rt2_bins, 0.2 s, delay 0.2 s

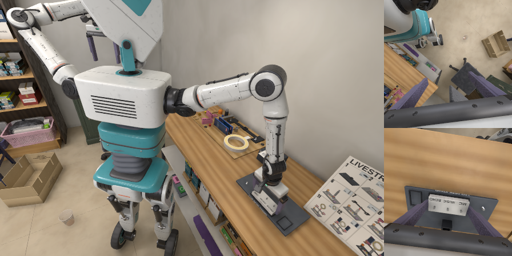R -29 -648 37, 16 -20 -97, 77 64 0, 119. L 339 281 472, 0 0 -100, 0 100 0, 128. Base. Camera -558 -365 720, 82 13 -56, 19 -98 6

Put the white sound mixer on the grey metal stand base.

0 128 128 128 128 128 128 0 128 128 128 128 128 128 0 128 128 128
